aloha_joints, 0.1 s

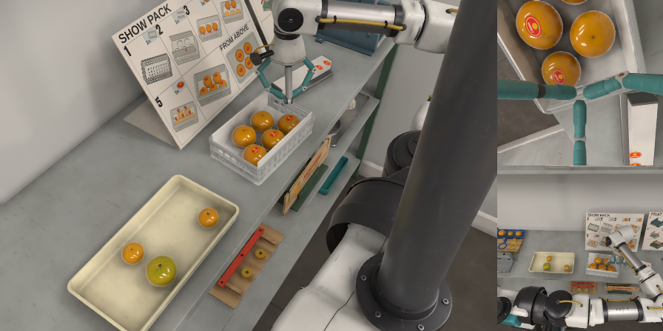R joints 89 87 -78 123 93 -98 88, 430 -468 908, -5 -2 -100, 62 -78 -2, 9, tips 0 -11 167, 9 6 167, -10 5 168. Torso joints 286. Base. Camera 15 230 1628, 39 -52 -76, -79 -61 1
[1.546, 1.519, -1.369, 2.146, 1.623, -1.705, 1.530, 0.05, 0.000, -0.011, 0.167, 0.009, 0.006, 0.167, -0.010, 0.005, 0.168, 0.286, 0.000, 0.000, 0.000]

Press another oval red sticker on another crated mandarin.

[1.515, 1.572, -1.358, 1.981, 1.560, -1.645, 1.230, 0.05, 0.000, -0.011, 0.167, 0.009, 0.006, 0.167, -0.010, 0.006, 0.168, 0.286, 0.000, 0.000, 0.000]
